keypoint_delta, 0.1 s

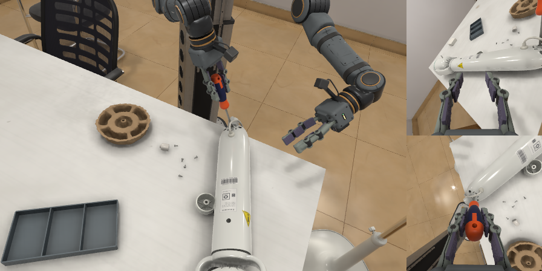R 87 478 602, 38 92 -7, -70 23 -68, 30. L 277 506 452, -76 48 -44, -15 52 84, 50. Camera 683, 6 74 67, 100 -9 0

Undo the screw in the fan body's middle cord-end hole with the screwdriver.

R499500500482506480520494521 L500500500
